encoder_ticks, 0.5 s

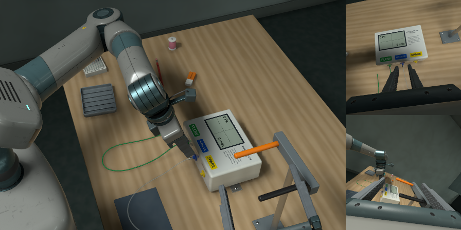R joints 10 61 24 140 -68 49 -31, 448 -240 330, 49 87 -7, 83 -44 34, 128. L joints 87 27 -79 135 -108 100 89, 495 56 102, 38 -8 -92, -26 -97 -2, 32. Torso joints 586. Camera 39 -554 1056, 38 56 -74, 82 -57 -1
2164,2746,2318,3637,1278,2603,1690,128,3038,2354,1152,3583,817,3190,3059,32,586

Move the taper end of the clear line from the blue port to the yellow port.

2160,2742,2318,3637,1276,2604,1687,128,3025,2353,1132,3581,802,3179,3064,32,588
